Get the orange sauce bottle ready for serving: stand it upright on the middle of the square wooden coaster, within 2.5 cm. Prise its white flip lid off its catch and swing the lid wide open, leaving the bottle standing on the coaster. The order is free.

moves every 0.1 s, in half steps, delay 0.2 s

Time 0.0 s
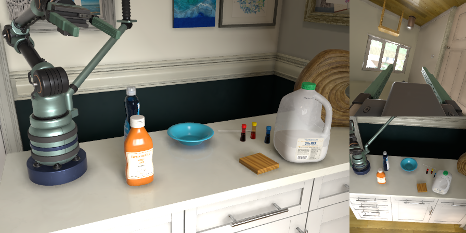C522 R461520413564523427573514567080

hold
R505506507505498504500
R511514515509494511500
R516522524514490515500
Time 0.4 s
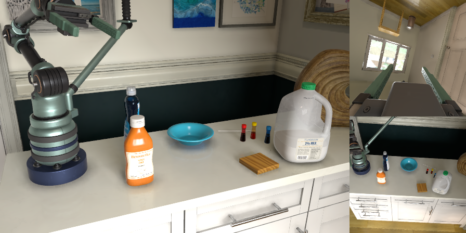C522 R461520413564523427572514568080

R522530532517486520500
R524534536519484524500
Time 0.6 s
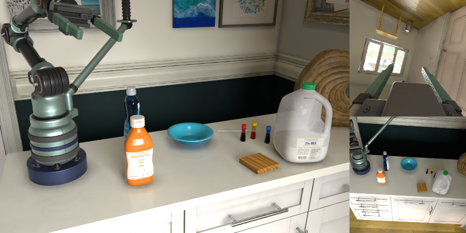C522 R462522415565530430570514570080

R526534538520484525500
R526534538520482525500
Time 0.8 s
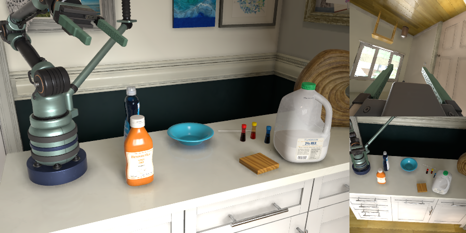C522 R465527420566543438563515577080

R524536539519482527500
R523534538518482526500
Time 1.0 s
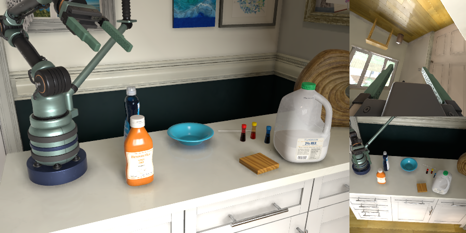C522 R468531424565554446556514582080

R523534538518482526500
R521536540518484528500
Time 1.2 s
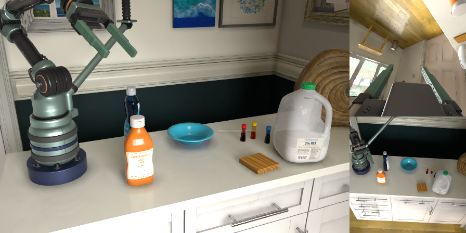C522 R471535428562564454549514586080

R521536540518482528500
R521536540515482529500
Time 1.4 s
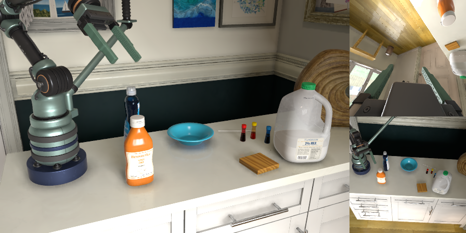C522 R473539432557573463542513590080

R520538538515484529500
R518538537515484529500
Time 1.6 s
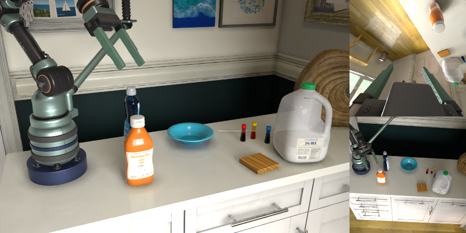C522 R475542435552580469536512593080

R517538538514484530500
R516538537514484530500
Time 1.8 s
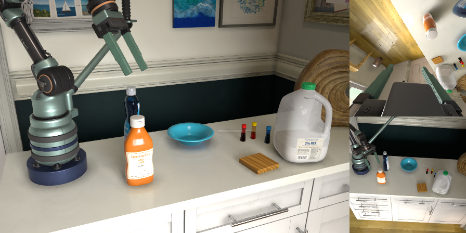C522 R477546439545587477529510595080

R516538537511484530500
R514540536511484530500
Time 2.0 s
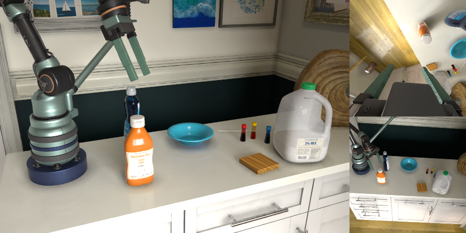C522 R478550443535592485522508597080

R513542535511484533500
R511542533511486533500
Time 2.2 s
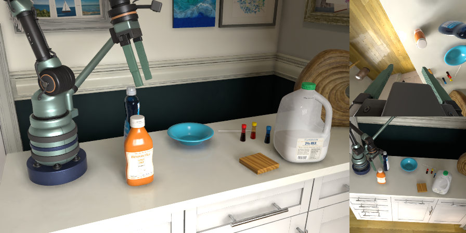C522 R480554447524597491515506599080

R508544531509488532500
R505546525509488532500
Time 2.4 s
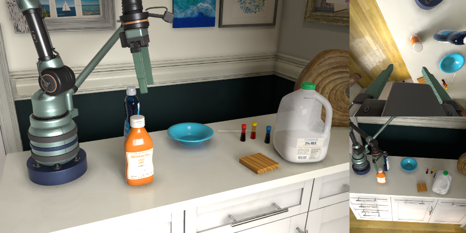C522 R481559450512599496508503600080

R502548523509490532500
R498542514508492528500
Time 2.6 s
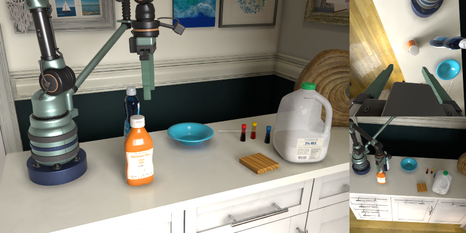C522 R482565454496600501502499600080

R495532506506496521500
R496520502502498513500
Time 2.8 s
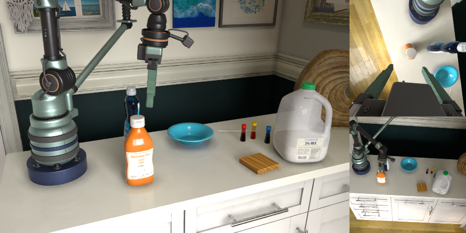C522 R482570456484599504500496600080

hold
R500502500502500501500
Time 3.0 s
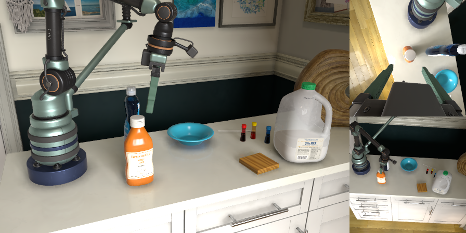C522 R481573457479598505499495600080

R498502499500500500500
hold
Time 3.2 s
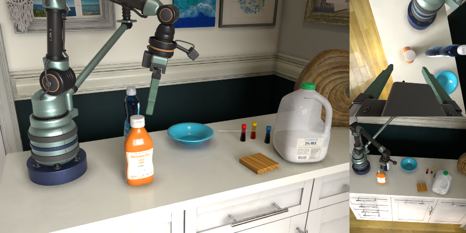C522 R481573457478597505499494600080

R501500498
hold
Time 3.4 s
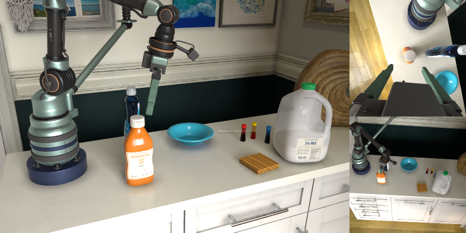C522 R481573457478597505499494600080

R496512502
R486534504
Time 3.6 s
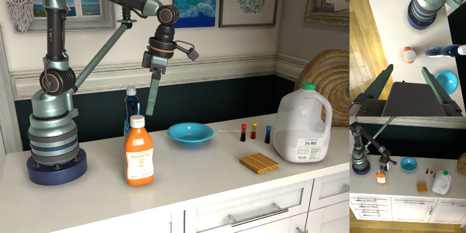C522 R481573456478597505499494600080

R480556504500502500500
R476574506
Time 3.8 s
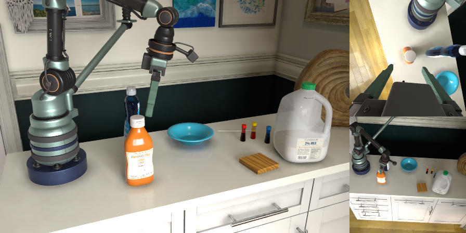C522 R480577457478597505499494600080

R476582506
R479584506500500500496
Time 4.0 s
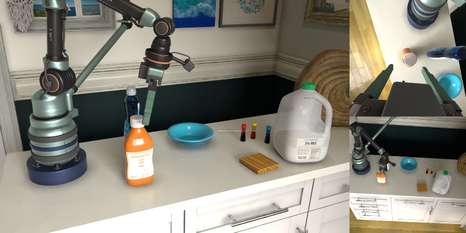C522 R478582457478597505500495600080

R483576504
R487558502500500500495
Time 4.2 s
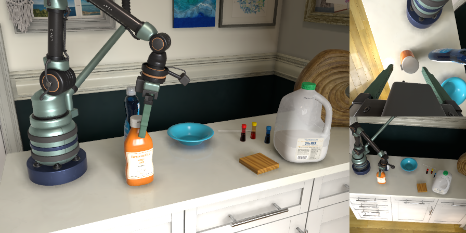C522 R474594458478597505500495600076

R492540501
R494526500500500500495
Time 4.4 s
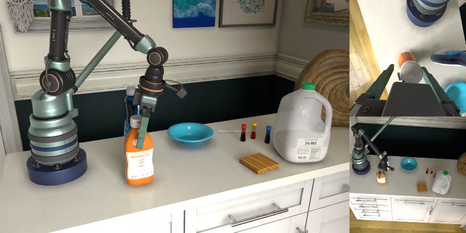C522 R473601459478597505500494600071

R497514500
hold
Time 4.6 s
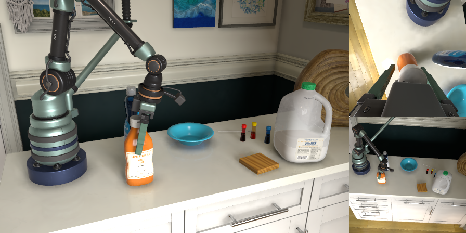C522 R472604459478597505500494600066

hold
R500500500500500500495
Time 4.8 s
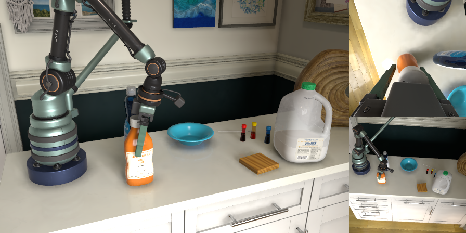C522 R472605459478597505500494600066

hold
R500500500500500500495
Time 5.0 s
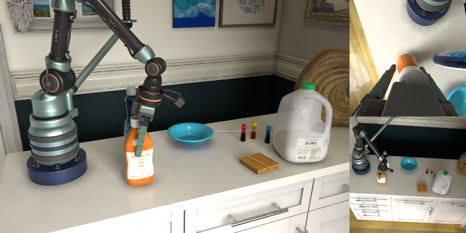C522 R472605459478597505500494600061

hold
R500500500500500500495
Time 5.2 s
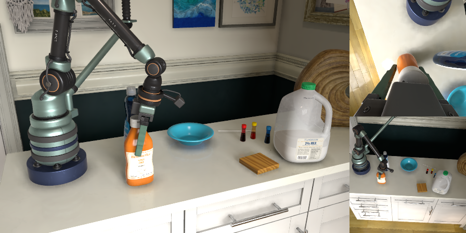C522 R472605459478597505500494600058

hold
hold
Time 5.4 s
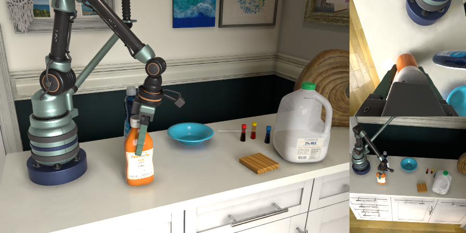C522 R472605459478597505500495600058

hold
hold
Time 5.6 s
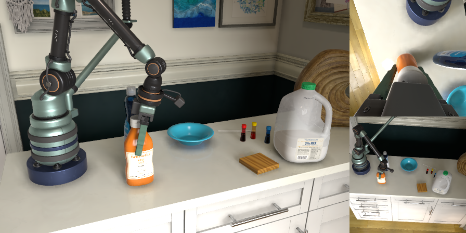C522 R472605459478597505500494600057

R500498503
R505488504500498500500
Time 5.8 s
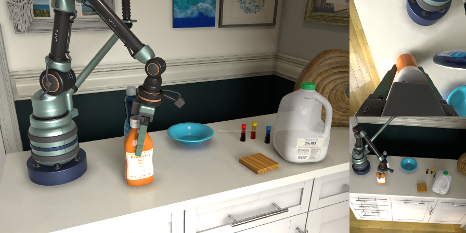C522 R472605458478597505500494600057

R511476502501492498500
R523468504504476495500
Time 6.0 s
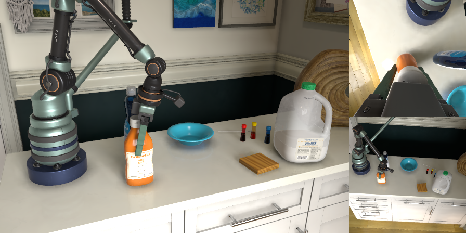C522 R472604459478597505499494600057

R538464509507456492500
R552468513508440491500
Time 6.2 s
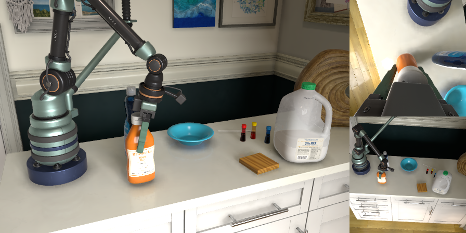C522 R474602459478598505495494600057

R564474515509430489500
R568480516509426489500
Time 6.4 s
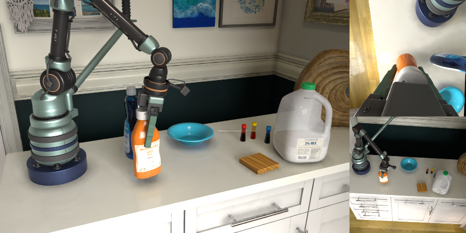C522 R480598461482598503469491594057

R569484517508426488500
R569488517508426488500
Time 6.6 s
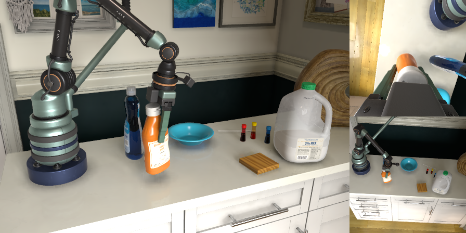C522 R486596462484599503449489585057

R572490517506424490500
R572492517505426488500
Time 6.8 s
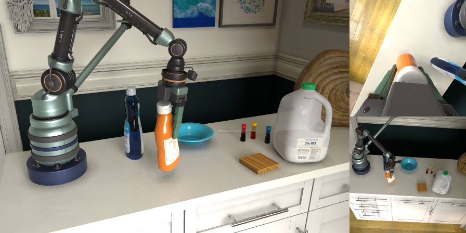C522 R496595465489599501422490562057

R574492519505426488500
R574494519502426489500
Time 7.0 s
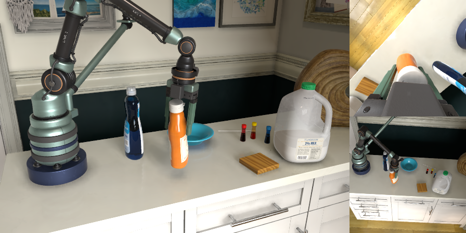C522 R504594467492600501407493536057

R574496519502426489500
R574496519501426490500
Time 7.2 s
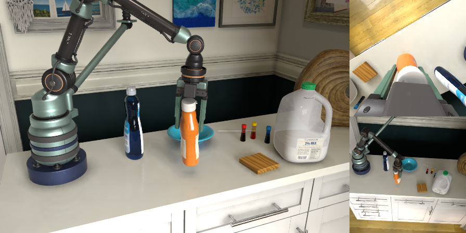C522 R510594468495600500401495515057

R577496518499424489500
R575496520498424487500
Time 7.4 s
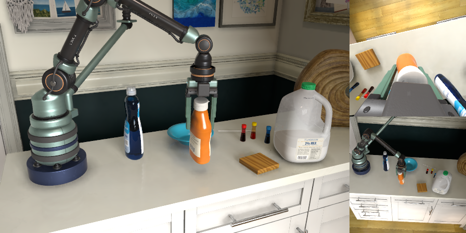C522 R520594471500600500402500480057

R575496520496426489500
R575496520496426489500
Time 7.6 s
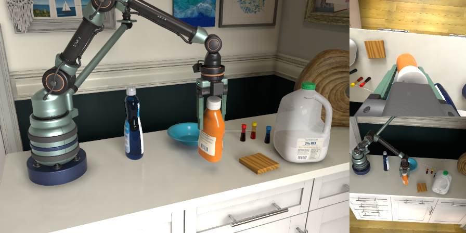C522 R527594472503600500409503459057

R575498520494426489500
R577498521492426488500
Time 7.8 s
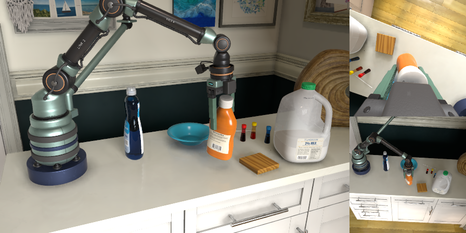C522 R537594475508600500429505429057

R578500520492426488500
R577502518489426488500
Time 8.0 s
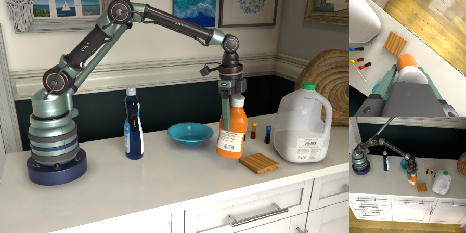C522 R544594477510599500446506416057

R575504520489428488500
R564506518489440488500
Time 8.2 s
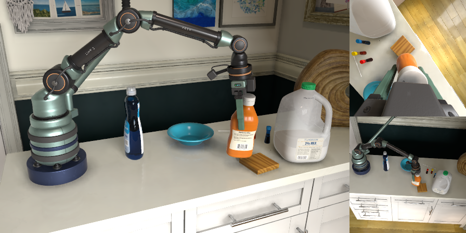C522 R554595479515599500479504402057

R549506513492454491500
R535504509492468493500
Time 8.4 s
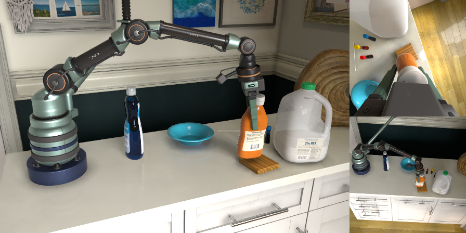C522 R562597481519598501504500400057

R522504505495478496500
R510502503497488497500
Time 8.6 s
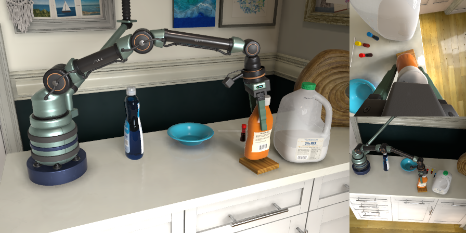C522 R566598482521598501517497401057

R506500502500494497500
hold
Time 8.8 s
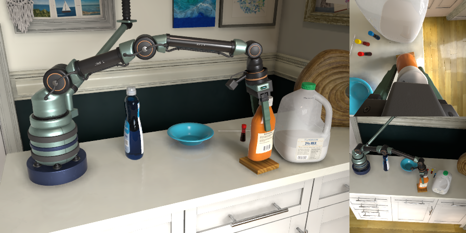C522 R567598482521598501521496402057

hold
hold
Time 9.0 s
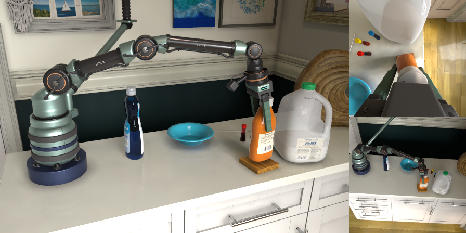C522 R567599483522597501523496403057

R500498500
R500502500
R500506500500500500500
R500508500
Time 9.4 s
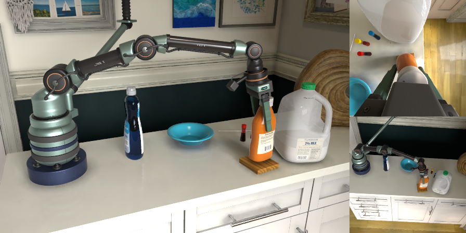C522 R567599483522597501523496403057

R500508500
R500508500
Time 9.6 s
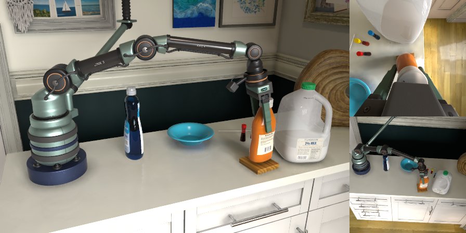C522 R567600483522597501523496403057

R500508500
R500500500500500500514
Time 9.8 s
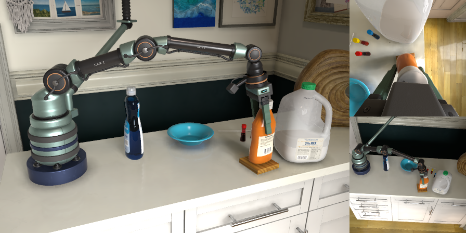C522 R567601483522597501523496403057

hold
hold
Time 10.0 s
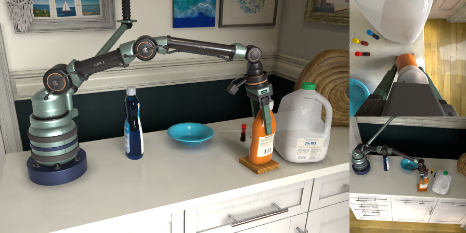C522 R568601483523597501523496403057

hold
hold
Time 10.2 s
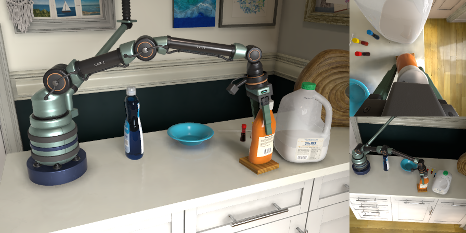C522 R568601483523597501523496403071

hold
hold
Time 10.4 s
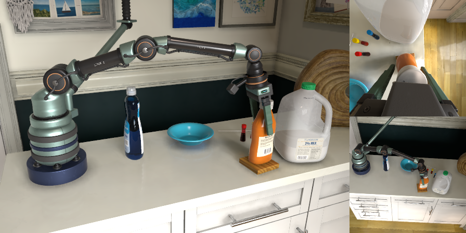C522 R568601483523597501523496403071

hold
hold
